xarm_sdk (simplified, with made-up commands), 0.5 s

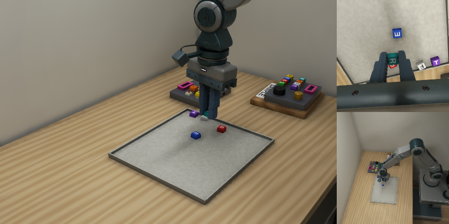R 527 47 888, -1 1 -100, 98 -21 -1, 17. Base. Camera 81 780 1318, 54 -71 -45, -79 -62 2
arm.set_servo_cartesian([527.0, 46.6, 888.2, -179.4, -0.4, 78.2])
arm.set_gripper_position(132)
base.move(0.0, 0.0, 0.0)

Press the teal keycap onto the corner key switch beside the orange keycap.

arm.set_servo_cartesian([616.6, -32.7, 887.9, -179.6, -0.1, 83.9])
arm.set_gripper_position(88)
